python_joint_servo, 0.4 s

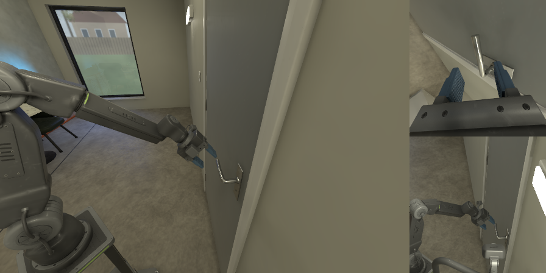R joints 14 10 122 -65 30 -3, 424 -212 1067, 38 -57 -73, 53 -52 67, 54. Camera 92 -447 1409, 69 51 -52, 59 -80 0
arm.servo_j([0.241, 0.176, 2.125, -1.141, 0.532, -0.049])
arm.gripper.move(0.054)

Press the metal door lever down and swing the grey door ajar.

arm.servo_j([0.288, 0.249, 2.096, -1.224, 0.483, 0.008])
